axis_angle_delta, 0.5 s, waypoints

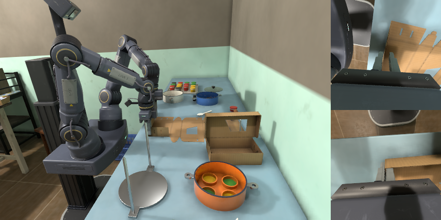R 369 -106 27, 0 0 -100, 1 100 0, 2. L 363 39 67, -3 -3 -100, 99 10 -3, 16. Base. Camera 575 -884 457, -14 92 -38, 99 13 -6

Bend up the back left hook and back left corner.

right position: 0.0 0.0 0.0; rotation: 0.68 0.72 -0.16 0.3; gripper: 0.0
left position: 6.1 4.1 2.9; rotation: -0.25 0.26 0.93 56.7; gripper: 2.0
base: 0.0 0.0 0.0
